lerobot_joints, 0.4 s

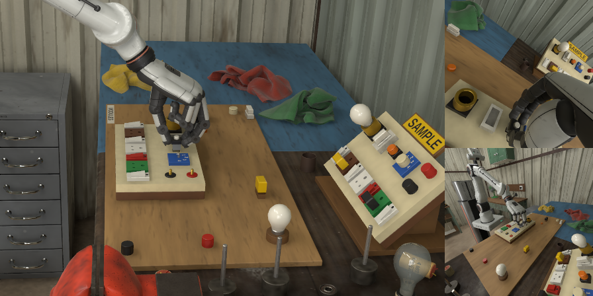R joints 13 -2 122 -17 27 7, 587 -117 85, 1 -1 -100, 94 -33 1, 19, tips 21 45 177, 34 84 178, 9 86 177, -15 61 80, -31 60 72. Torso joints 329. Base. Camera 56 -1556 755, 37 83 -41, 92 -38 6
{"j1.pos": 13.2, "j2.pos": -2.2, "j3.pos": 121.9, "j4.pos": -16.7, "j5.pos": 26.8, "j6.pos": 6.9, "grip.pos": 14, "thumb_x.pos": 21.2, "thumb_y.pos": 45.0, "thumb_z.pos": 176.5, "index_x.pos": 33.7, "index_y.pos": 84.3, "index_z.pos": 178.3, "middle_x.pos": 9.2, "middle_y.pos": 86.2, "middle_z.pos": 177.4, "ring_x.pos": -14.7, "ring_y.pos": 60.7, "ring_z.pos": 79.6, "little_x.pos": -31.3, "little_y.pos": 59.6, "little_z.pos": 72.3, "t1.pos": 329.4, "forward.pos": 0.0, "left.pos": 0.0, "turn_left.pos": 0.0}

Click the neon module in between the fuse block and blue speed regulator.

{"j1.pos": 13.0, "j2.pos": -1.6, "j3.pos": 122.6, "j4.pos": -18.4, "j5.pos": 25.1, "j6.pos": 9.8, "grip.pos": 3, "thumb_x.pos": 24.1, "thumb_y.pos": 60.0, "thumb_z.pos": 172.5, "index_x.pos": 32.1, "index_y.pos": 75.5, "index_z.pos": 175.5, "middle_x.pos": 8.8, "middle_y.pos": 80.0, "middle_z.pos": 175.1, "ring_x.pos": -15.0, "ring_y.pos": 61.2, "ring_z.pos": 79.2, "little_x.pos": -30.6, "little_y.pos": 59.5, "little_z.pos": 72.3, "t1.pos": 329.4, "forward.pos": 0.1, "left.pos": -0.2, "turn_left.pos": 0.0}
